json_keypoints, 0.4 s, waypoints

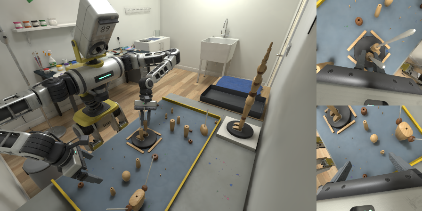R 383 -311 142, 17 47 -87, 94 -34 0, 110. L 358 16 115, 24 -41 -88, -87 -50 0, 21. Base. Camera 785 -452 643, -49 67 -55, 81 58 -2
{"right": {"points": [362.5, -367.4, 246.3, 321.9, -289.0, 142.2, 444.1, -333.4, 142.3]}, "left": {"points": [329.3, 65.1, 220.6, 340.0, 5.8, 114.8, 375.7, 26.5, 114.9]}, "base": [0.0, 0.0, 0.000]}

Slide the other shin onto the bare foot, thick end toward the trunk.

{"right": {"points": [362.4, -367.6, 246.5, 321.8, -289.2, 142.4, 443.9, -333.6, 142.5]}, "left": {"points": [328.9, 64.4, 195.0, 340.9, 5.8, 89.2, 374.4, 25.2, 89.3]}, "base": [-0.1, 0.0, 0.000]}
